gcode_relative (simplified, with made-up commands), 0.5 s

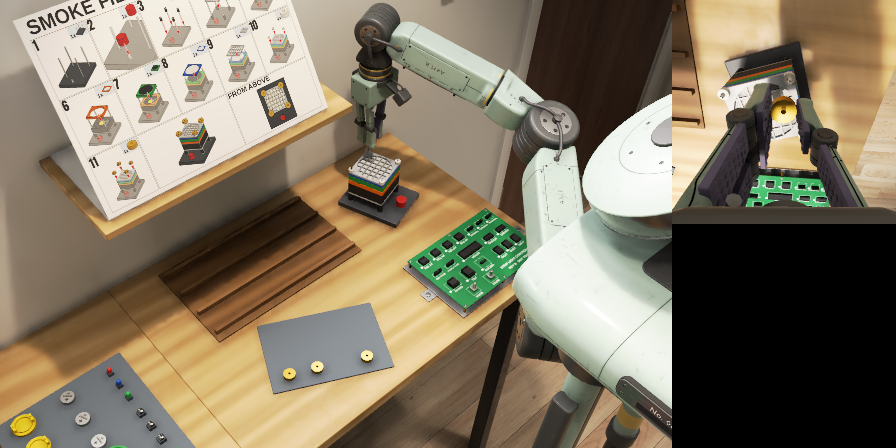R 798 -111 155, -1 1 -100, 12 -99 -1, 20. Base. Camera -129 732 1164, 54 -44 -71, -62 -78 1

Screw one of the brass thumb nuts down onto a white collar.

G91 G1 X9.8 Y-3.4 Z0.3 A0.0 B0.0 C0.0 S14.4
